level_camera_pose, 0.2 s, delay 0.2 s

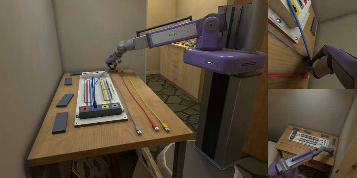R -168 330 1356, 10 83 55, -99 0 17, 0, tips 15 37 122, 17 59 122, 7 32 75, -8 28 67, -16 31 58. Base. Camera 349, 0 35 94, 100 0 0
R458583589510583555401500517000t500500500i500500500m500500500r500500500l500500500 B500500500

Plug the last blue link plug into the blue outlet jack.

R451561587503581559400499507000t503519492i503482494m500500497r500500497
